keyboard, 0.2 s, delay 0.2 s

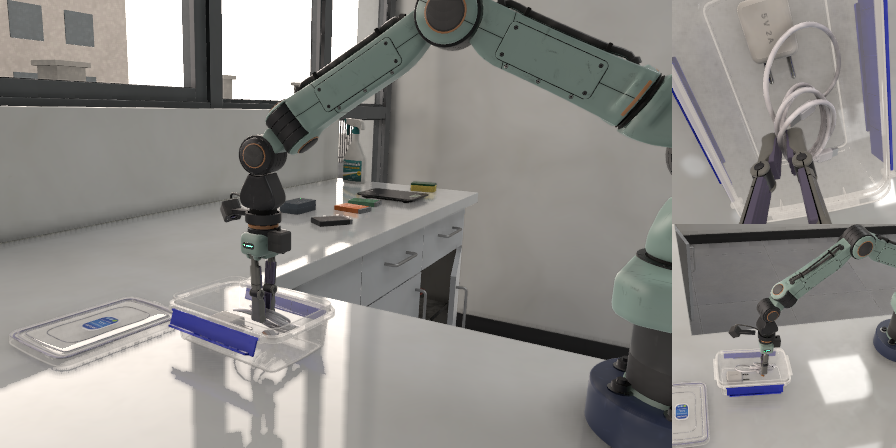R -88 264 702, 0 100 0, 57 0 82, 5. Camera 326, 1 21 98, 100 -3 0

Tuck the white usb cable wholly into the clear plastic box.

> a1 f4 x5
